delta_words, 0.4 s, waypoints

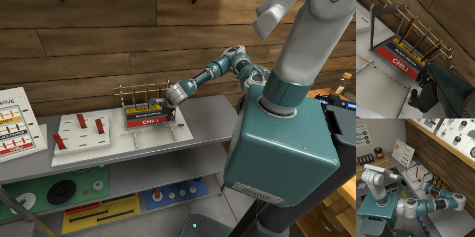R -18 646 723, 2 100 -5, -32 6 94, 11, tips 17 28 106, 18 67 108, 1 42 72, -10 40 66, -21 39 60. Base. Camera 760, 4 67 74, 100 -7 0

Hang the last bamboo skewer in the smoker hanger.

R left 7 down 58 away 17 tipaway 8 cw 2 tipleft 3 close 1t500500500i500498499m500501501r500500500l500500500 B500500500
